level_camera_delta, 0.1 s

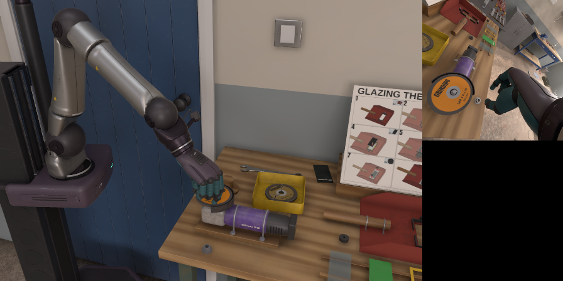R -19 586 798, -1 100 0, 86 1 -51, 14, tips 15 26 124, 15 67 125, 6 44 74, -10 40 66, -22 39 60. Base. Camera 735, -1 47 88, 100 2 0

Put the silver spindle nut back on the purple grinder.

R498510480500464499501t500499500i500502500m500500501r500500501l500500500 B500500500
